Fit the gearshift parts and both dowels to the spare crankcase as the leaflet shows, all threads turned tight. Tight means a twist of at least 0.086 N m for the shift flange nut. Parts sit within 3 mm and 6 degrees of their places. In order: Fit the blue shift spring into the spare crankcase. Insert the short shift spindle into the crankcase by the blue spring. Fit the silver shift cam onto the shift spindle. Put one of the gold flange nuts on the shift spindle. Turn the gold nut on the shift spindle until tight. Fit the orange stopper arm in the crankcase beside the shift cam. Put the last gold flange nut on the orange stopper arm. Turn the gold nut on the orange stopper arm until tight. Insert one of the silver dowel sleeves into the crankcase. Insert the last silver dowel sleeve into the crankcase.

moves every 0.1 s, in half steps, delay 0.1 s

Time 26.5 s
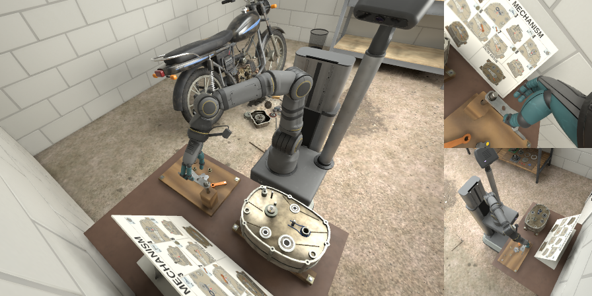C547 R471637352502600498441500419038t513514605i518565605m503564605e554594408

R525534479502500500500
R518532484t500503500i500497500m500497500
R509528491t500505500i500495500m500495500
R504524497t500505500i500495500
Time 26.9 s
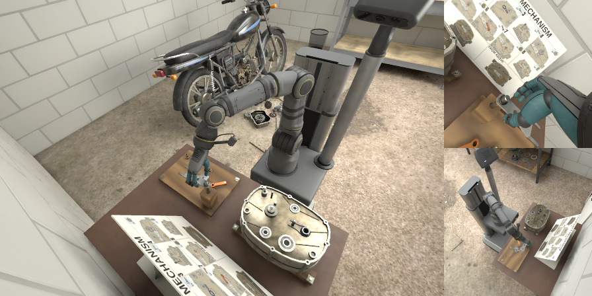C547 R475642349502600499441501419035t513515605i518563605m503563605e556594409

R500516500t500505500i500495500m500495500
Rt500505500i500495500m500495500
Ri500495500m500495500
Rt500505500i500495500m500495500
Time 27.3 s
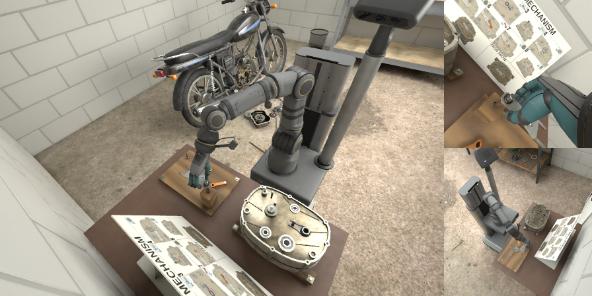C547 R475645349502600499441501419022t513521605i518556605m503556605e556594410

Rt499500500i500499500m500495500
Rt500505499i500497499m500499500
Rt501515496i499491497m500497498
Rt502524492i499486495m500495497
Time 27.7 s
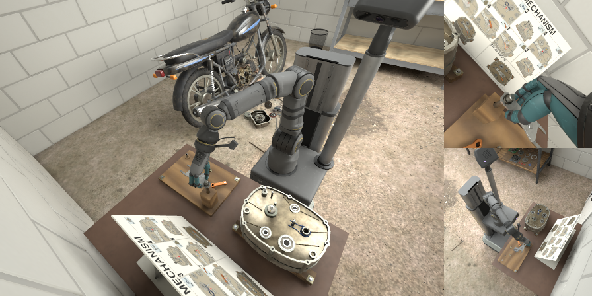C547 R475645349502600499441501419021t513521605i518555605m503554606e556594410

Rt502525491i499485495m500493497
Ri500484494m501491497
hold
hold
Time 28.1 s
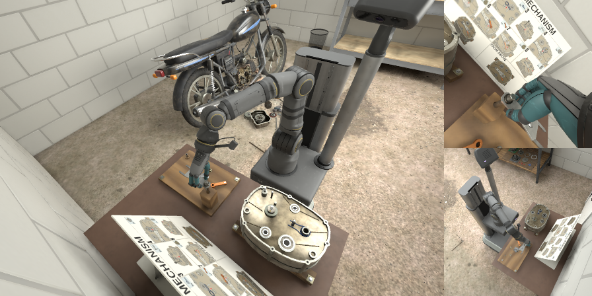C547 R475645349502600499441501419018t513524604i518555605m504554605e556594410

hold
R498492498
R498482500
R500464500
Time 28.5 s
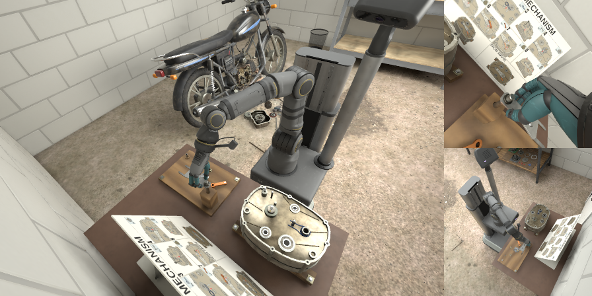C547 R475644348502600499441501419018t513523604i519554605m504554605e556594410

R500450500
R500438500
R498434500
R498430500
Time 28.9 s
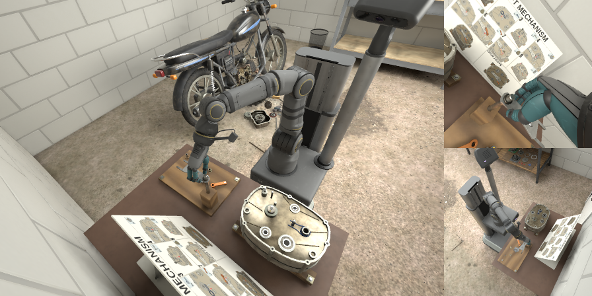C547 R475634349502600499441501419018t513523604i519554605m504555605e556594409

R500432498
R515434492
R535438480
R565440464
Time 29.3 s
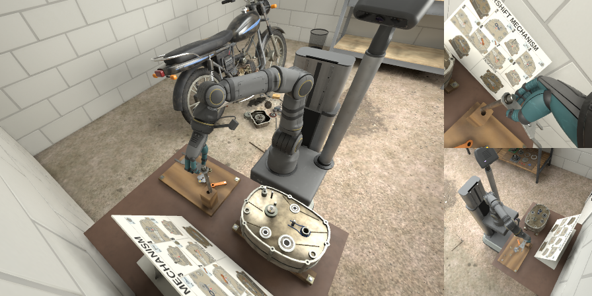C547 R478622347502600499441500419018t513523604i519554605m504555605e556594409

R591446449
R611452440t504524491i498485495
R617460437500500502500
R619466435
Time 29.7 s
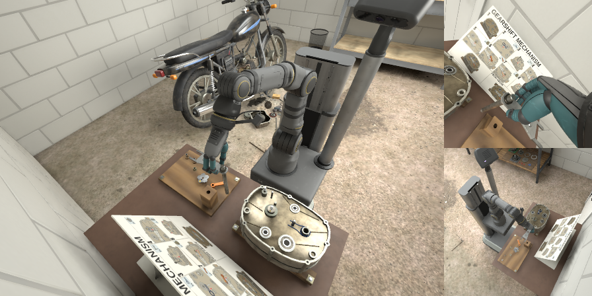C547 R496613337501600499441500420018t514524604i517555605m504554605e560594412

R621470435
R621474435502500500500
R621480435
R622486433
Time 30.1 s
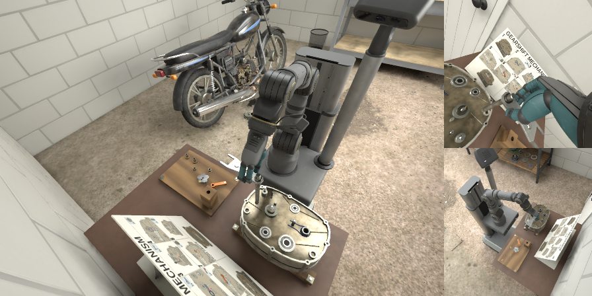C547 R518608325500600500441500420018t515524604i517555605m504554605e562594412

R622494433500500500500
R617506437t501523491i500483494
R606518441
R576532457
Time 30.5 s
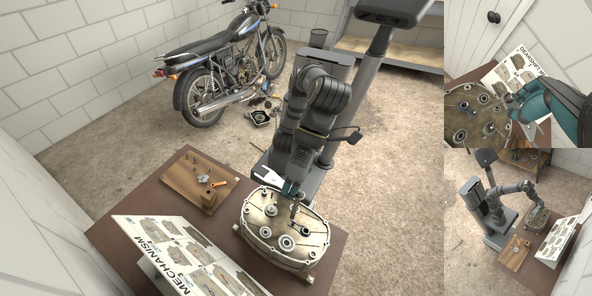C547 R540609314500600500440500420018t515524604i517555605m504554605e561594407

R546540476
R517530490
Rt500523491m500491496
R498502500
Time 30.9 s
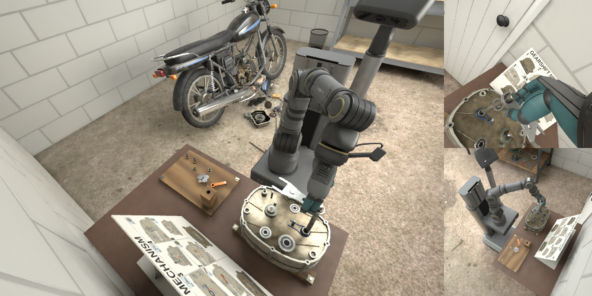C547 R546615310500600500440500420018t514524604i517555605m504554605e562594407

hold
hold
hold
hold
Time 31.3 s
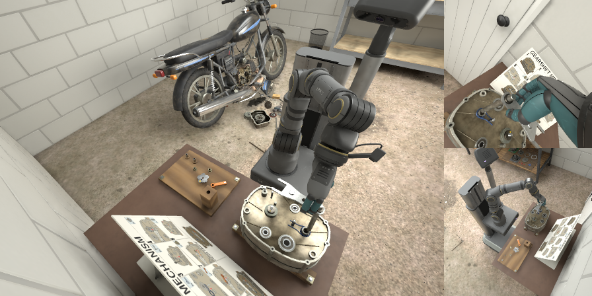C547 R546615310500600500441500420018t513523604i517554605m504554605e562594407

hold
hold
hold
R496500499500496502500
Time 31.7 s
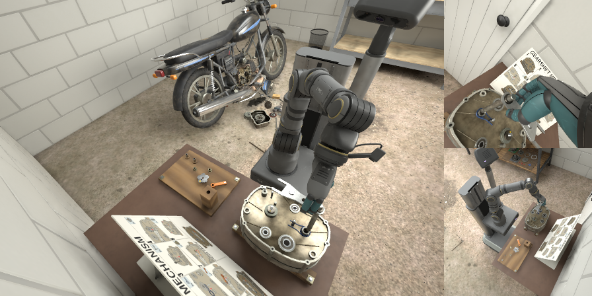C547 R546615310500600500441500420018t513523604i517554605m504554605e562594407

R496504499501492504500
R496506498503488506500
R498508498503488504500
R498506498
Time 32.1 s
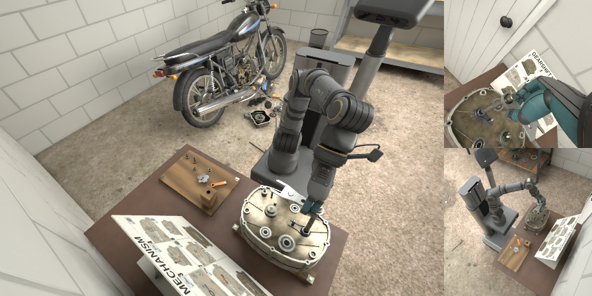C547 R545616310497600502446500416018t513523604i517554605m504554605e562594407

R498506500500496502500
R498504500t500523492i501484495
R498504502
R498506502
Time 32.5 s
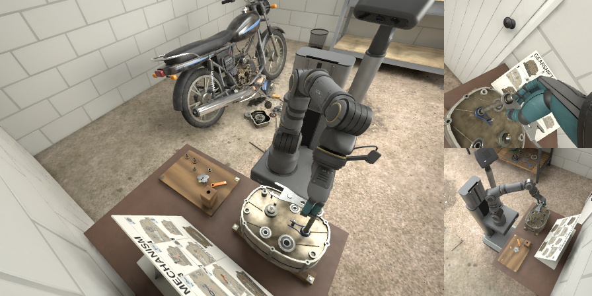C547 R545617310496600501447499415018t512523604i519554605m504554605e562594408

R498508502
R498506500t503524491i498487495
hold
R498500500
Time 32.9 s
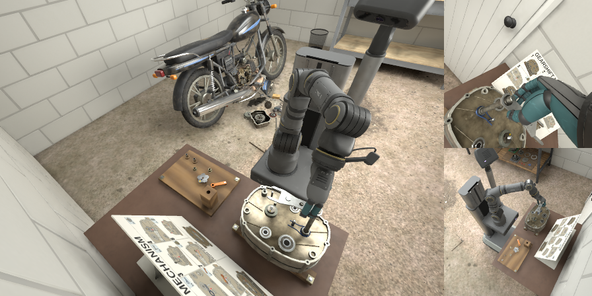C547 R545618310496600501447499415018t511523604i518553605m504554605e562594408

hold
hold
Rt505524491i499486495
R498508500t504524491i499485494m500492497
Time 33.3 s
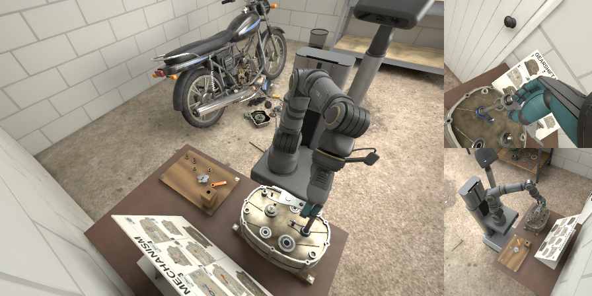C547 R545618310496600501447499415018t511523604i518554605m504554605e562594408

R498526500
R498546500502500498500
R500556502
R500562502
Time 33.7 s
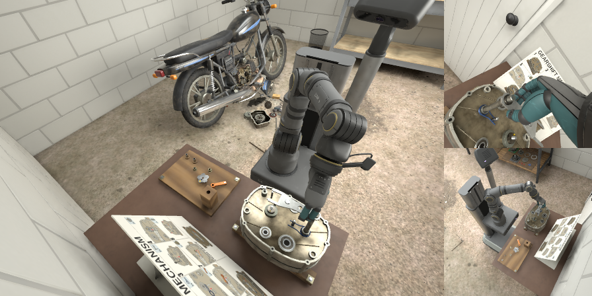C547 R545625310497600502447500415018t512523604i518554605m504554605e563594409

R500564502
R498562500
R498556500
R500542500
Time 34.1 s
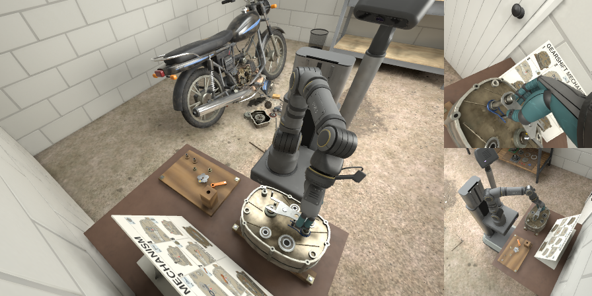C547 R545637310497600502447500415018t512523604i518554605m504554605e563594411

R500524502
hold
hold
hold
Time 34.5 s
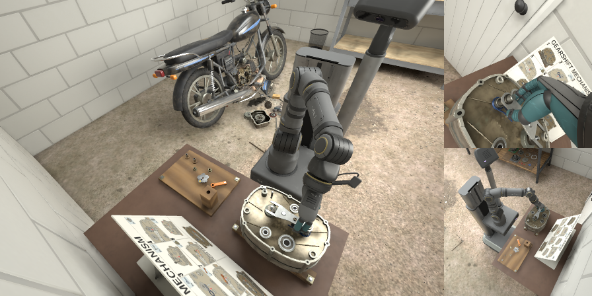C547 R546640310497600502447500415018t513523604i518554605m504554605e563594411

R498500500500498498500
R498504500
R498508500500496498500
R500508500
R500506500
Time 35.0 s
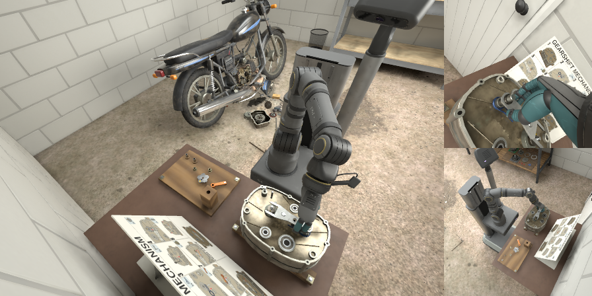C547 R546641310497600502448501414018t513523604i518554605m504554605e563594411

R500504500
R500506502
R498508502
R498512502
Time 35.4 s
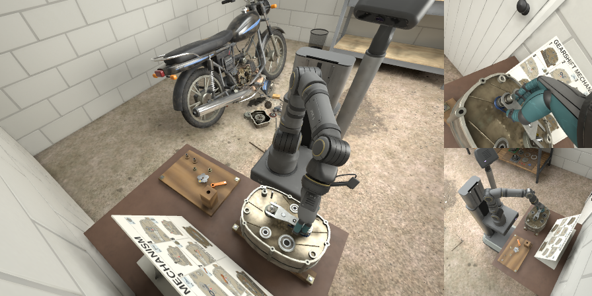C547 R546642310497600502449500414018t513523604i518554605m504554605e563594411

R498512502
R500512500
R500512500
R500512500
